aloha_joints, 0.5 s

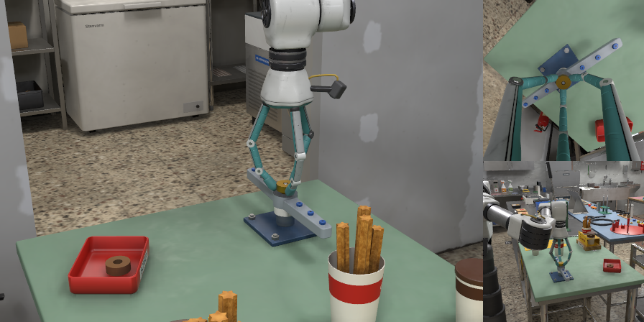R joints 72 46 -84 134 75 -94 54, 421 -113 81, 0 0 -100, 85 53 0, 25, tips 0 -19 199, 16 10 199, -16 8 199. Torso joints 429. Base. Camera 784 868 522, -26 -90 -36, -96 28 -1
[1.248, 0.802, -1.459, 2.338, 1.309, -1.644, 0.950, 0.14, 0.000, -0.019, 0.199, 0.016, 0.010, 0.199, -0.016, 0.008, 0.199, 0.429, 0.000, 0.000, 0.000]

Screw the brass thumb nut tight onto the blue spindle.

[1.188, 0.793, -1.394, 2.338, 1.295, -1.686, 1.867, 0.05, 0.000, -0.002, 0.193, -0.007, -0.004, 0.190, 0.006, -0.004, 0.191, 0.430, 0.000, 0.000, 0.000]
